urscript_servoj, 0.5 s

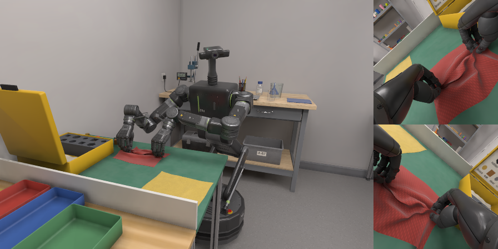R joints 53 29 -21 95 43 -85 7, 609 -211 806, 1 8 -100, 94 34 4, 0, tips 17 38 123, 22 53 126, 3 52 125, -13 47 122, -27 49 109. L joints 85 10 -80 93 36 -88 82, 561 -56 805, 5 -7 -100, -100 -3 -4, 0, tips 16 -41 123, 22 -54 125, 4 -53 123, -12 -50 122, -28 -51 109. Torso joints 172. Base. Camera 1434 680 1307, -81 -51 -29, -54 84 2
servoj([0.9202, 0.4980, -0.3671, 1.6605, 0.7500, -1.4770, 0.1211]) # right
rq_move(255) # right
set_thumb([0.017, 0.038, 0.123]) # right
set_index([0.022, 0.053, 0.126]) # right
set_middle([0.003, 0.052, 0.125]) # right
set_ring([-0.013, 0.047, 0.122]) # right
set_little([-0.027, 0.049, 0.109]) # right
servoj([1.4822, 0.1830, -1.3951, 1.6301, 0.6361, -1.5373, 1.4268]) # left
rq_move(255) # left
set_thumb([0.016, -0.041, 0.123]) # left
set_index([0.022, -0.054, 0.125]) # left
set_middle([0.004, -0.053, 0.123]) # left
set_ring([-0.012, -0.050, 0.122]) # left
set_little([-0.028, -0.051, 0.109]) # left
set_torso([0.172])
set_base([0.000, 0.000, 0.0000])

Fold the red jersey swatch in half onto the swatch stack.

servoj([0.9731, 0.5035, -0.3579, 1.6806, 0.7743, -1.5438, 0.1402]) # right
set_thumb([0.017, 0.054, 0.117]) # right
set_index([0.020, 0.040, 0.121]) # right
set_middle([0.004, 0.046, 0.122]) # right
servoj([1.5228, 0.1785, -1.3516, 1.6350, 0.6794, -1.5801, 1.3993]) # left
set_thumb([0.018, -0.056, 0.117]) # left
set_index([0.020, -0.042, 0.121]) # left
set_middle([0.004, -0.051, 0.123]) # left
set_base([0.000, 0.000, -0.0001])
